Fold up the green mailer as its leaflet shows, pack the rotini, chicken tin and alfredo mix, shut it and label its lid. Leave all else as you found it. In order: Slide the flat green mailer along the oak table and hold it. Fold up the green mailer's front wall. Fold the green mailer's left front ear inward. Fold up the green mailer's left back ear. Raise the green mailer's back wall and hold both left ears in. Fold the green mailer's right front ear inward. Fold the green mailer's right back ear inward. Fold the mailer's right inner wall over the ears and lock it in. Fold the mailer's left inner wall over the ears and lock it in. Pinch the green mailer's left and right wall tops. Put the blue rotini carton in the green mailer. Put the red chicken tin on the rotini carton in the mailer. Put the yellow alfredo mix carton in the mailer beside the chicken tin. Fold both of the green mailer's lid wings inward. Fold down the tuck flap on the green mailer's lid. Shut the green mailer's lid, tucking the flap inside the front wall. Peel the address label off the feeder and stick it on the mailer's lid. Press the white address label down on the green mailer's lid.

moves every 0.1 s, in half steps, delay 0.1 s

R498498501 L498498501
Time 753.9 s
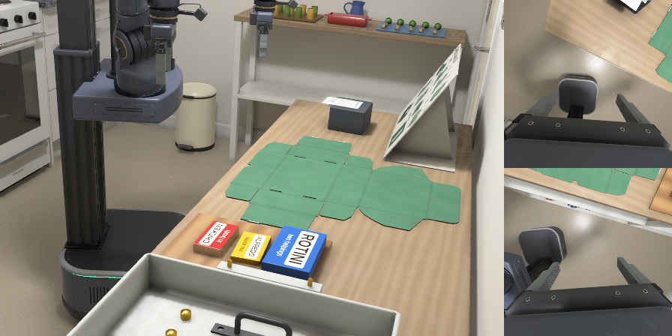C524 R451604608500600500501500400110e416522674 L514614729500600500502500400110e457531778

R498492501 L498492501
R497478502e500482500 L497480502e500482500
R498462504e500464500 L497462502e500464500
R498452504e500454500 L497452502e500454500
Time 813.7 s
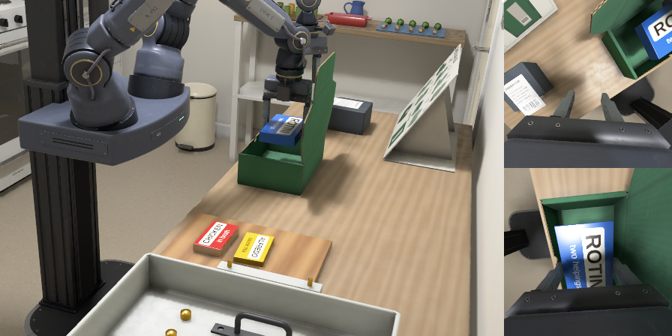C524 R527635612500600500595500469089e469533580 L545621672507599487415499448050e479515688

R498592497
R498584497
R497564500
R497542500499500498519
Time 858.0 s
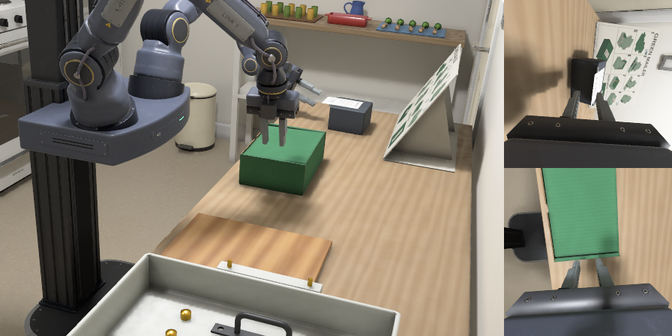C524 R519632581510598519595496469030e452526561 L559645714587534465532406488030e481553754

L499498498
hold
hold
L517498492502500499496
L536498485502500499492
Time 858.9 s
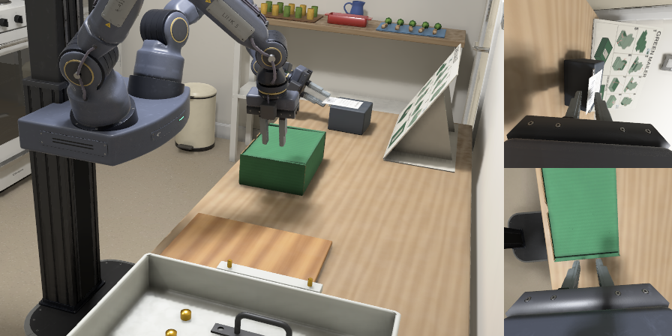C524 R519632581510598519595496469030e452526561 L567645711587534465532406487016e485555752

hold
L497512500
R500500500 L497494500
L500470500
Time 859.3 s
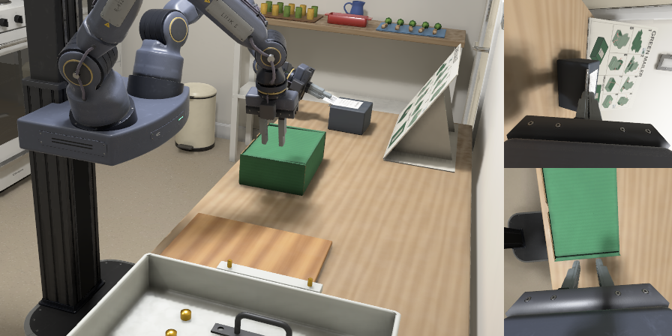C524 R518632581510598519595496469030e452526561 L569642711588531464529405488000e486555752

L497446500
L494436502
L484442505
L475444510
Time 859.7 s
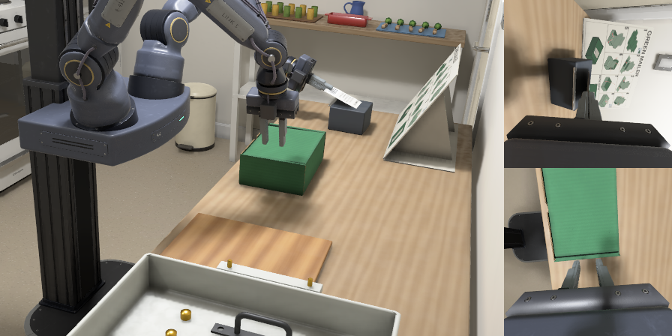C524 R519632581510598519595496469030e452526561 L569634711587534465532406487000e481546748

L463438511
L456432509
L464452483500500500500
L474478450
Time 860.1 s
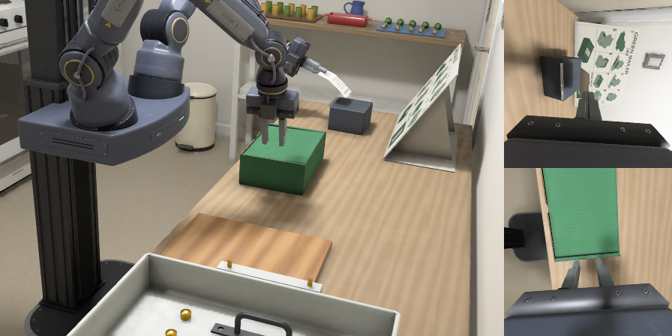C524 R519632581510598519595496469030e452526561 L562621713587534465532406487000e472534743

L478492413
L474494388499498498500
L476494364
L479496355500496500500
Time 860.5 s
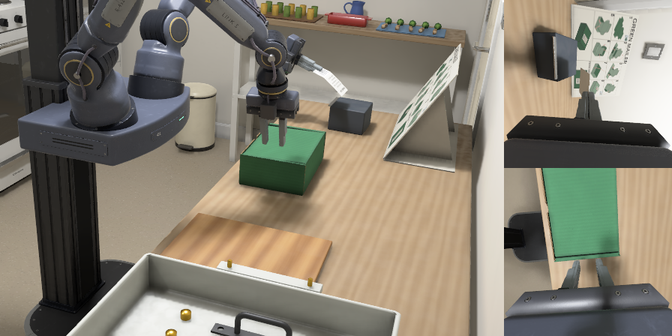C524 R519632581510598519595496469030e452526561 L557618696587534465532406488000e473530738

L475496353
L465498363
L460500369500498500500
L458500373500496500500
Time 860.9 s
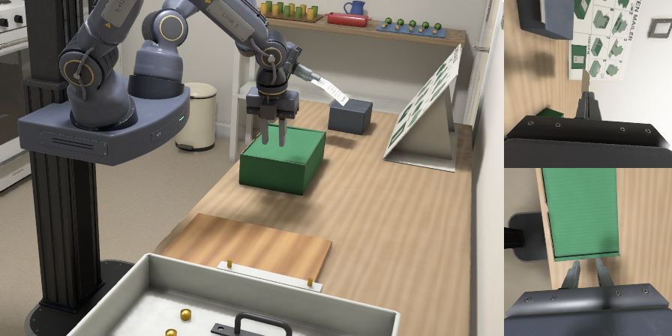C524 R519632581510598519595496469030e452526561 L553618670588534467532406488000e488532727

L448500374
L433502370500498500500
L423504368500498500500
L426504375500496500500
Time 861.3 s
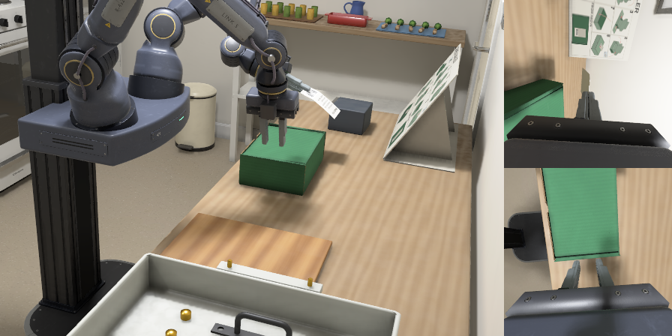C524 R519632581510598519595496469030e452526561 L541618639589534469532406489000e505539706

L423504388
L417506402500498500500
L426508431e501540390
L444514457
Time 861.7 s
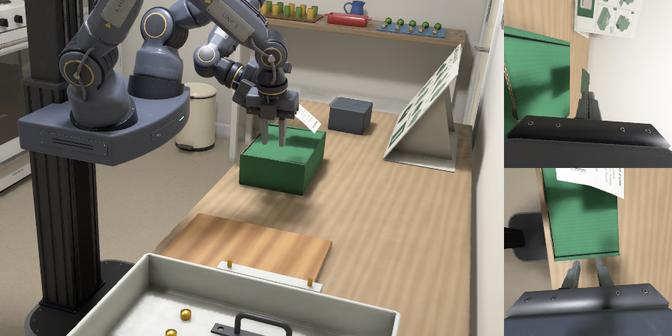C524 R519632581510598519595496469030e452526561 L526620615589534471533406489000e512547676

L474528480
L497540490
L506530498
hold
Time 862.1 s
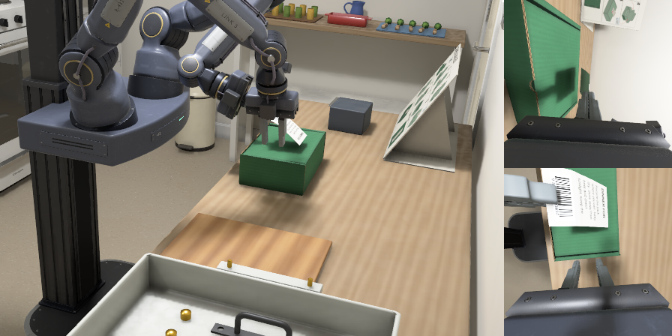C524 R518632581510598519595496469030e452526561 L519624609589534471532406489000e513555663

hold
L498498501500498500500
hold
hold
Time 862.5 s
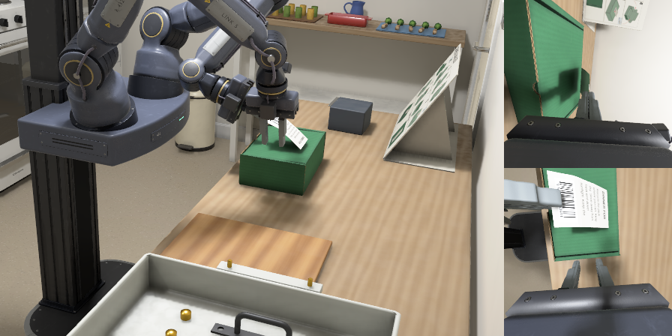C524 R518632581510598519595496469030e452526561 L519627609589534471532406489000e513556663

L497512502
R503500508498500501500 L495526504
R527506538486500505500 L492534503
R549512570475500510500 L492534503
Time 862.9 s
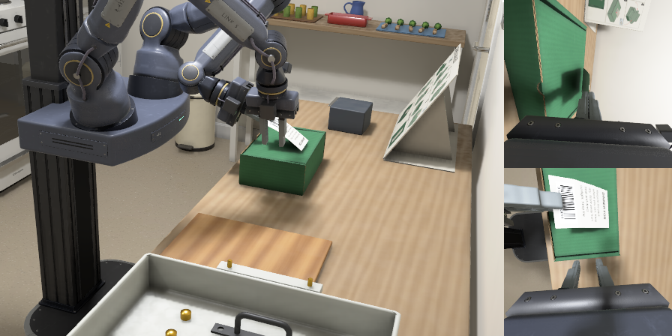C524 R519632581510598519595496469030e453526561 L519629609590534472533406489000e514558661

R557518590472500509500 L492532506
R549522586478502507500 L489528506
R531530570487502503500 L488528504
R519538554 L490526503
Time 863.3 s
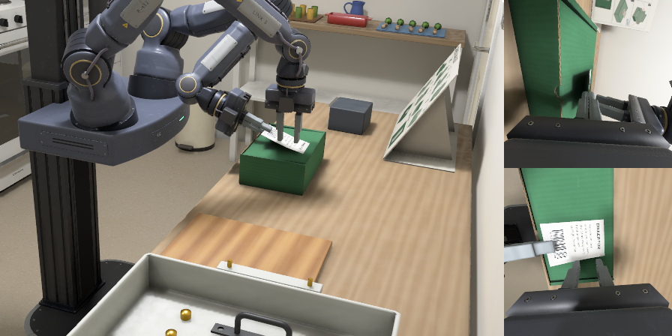C524 R529636597503600502595497470030e467530579 L518636610590534471533406489000e514564657

R509538528 L493516501
R501532512
R498518501
hold
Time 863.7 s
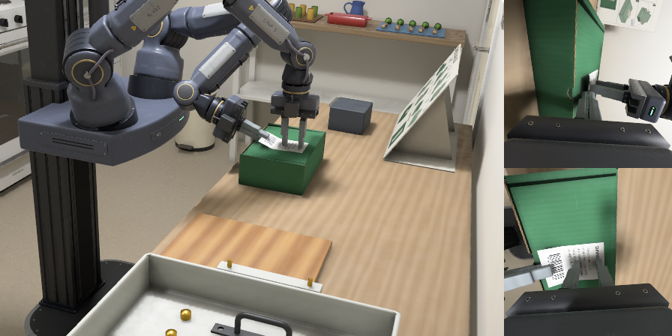C524 R532642604503600499595497469030e472535585 L517641610589534472533406489000e515568654

hold
L497496500499500498512
hold
hold
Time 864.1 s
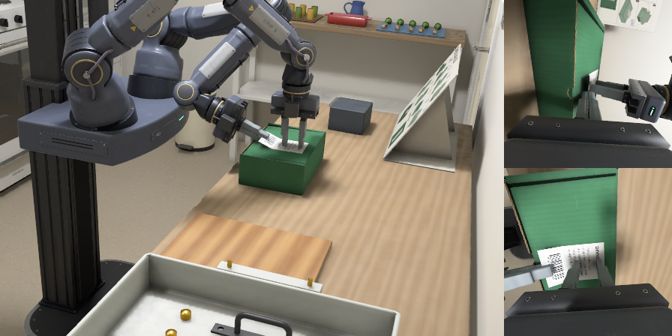C524 R532643604503600499595497469030e472535585 L517641610590534472533406489000e515568655

L496496501
hold
L496500501500502503500
L487498503
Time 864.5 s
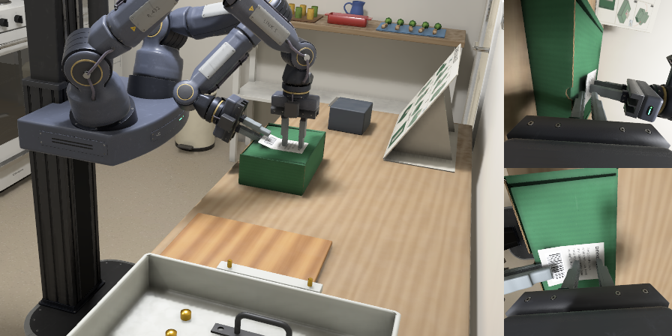C524 R532643604502600499595497469030e472535585 L517640610590533472532406490012e514568654

L473490508e484482482
L463488514e470472465
L461490515e465474458
R497510502499500498540 L467490520505500514510e473446491
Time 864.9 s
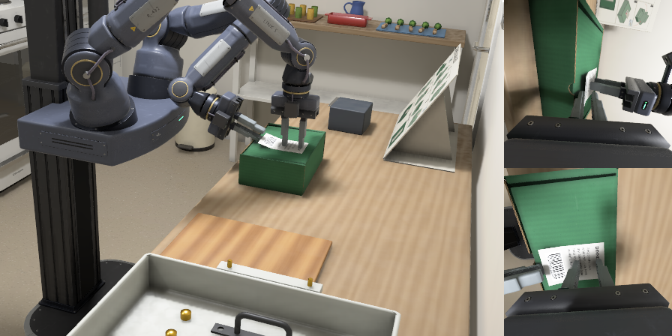C524 R532643604503600499595497469030e472535585 L512639611589534471533406490012e512565651

R497498502499500498540 L480482530515498539500e486398567
R489490506500500497540 L496468551519498554525
R479484509500500497540 L511458573518500552500
R472488509499500498539 L522454587513502543519
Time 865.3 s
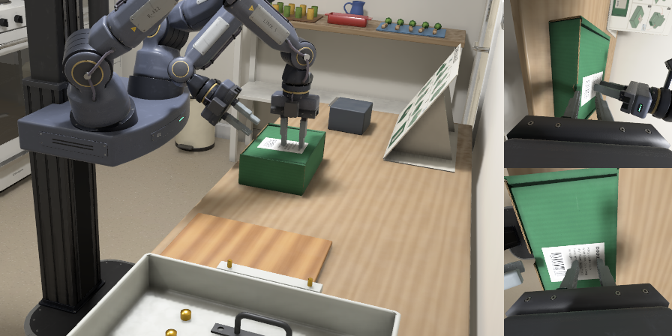C524 R531642605503600499595497469041e472534585 L508635618579556475553417483035e508548662

R472496509500500500500 L530456591511500534500
R479504506 L538460595509500528523
R488510501 L542462594507500525500e386434644
R494516499 L546464596507500522526e378444610
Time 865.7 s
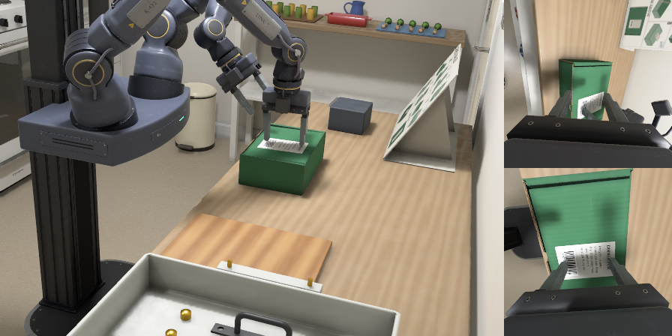C524 R526641607503600499595497469080e469531586 L514626637561577481573436477068e495528702

R497520500 L548464595507502519500e379454573
R499516498 L547466587506502518522
L543470578504500515500
L534478560503500510500
